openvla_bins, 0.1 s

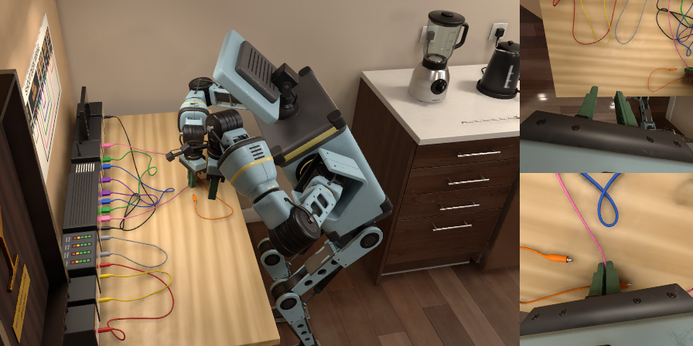R -250 39 1900, -10 83 56, -62 -49 61, 3. L -126 46 1382, -18 79 59, 0 -60 80, 31. Base. Camera 1184, 5 -80 -59

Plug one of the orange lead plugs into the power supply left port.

120 119 127 129 119 121 0 128 128 128 128 128 128 72 128 128 128
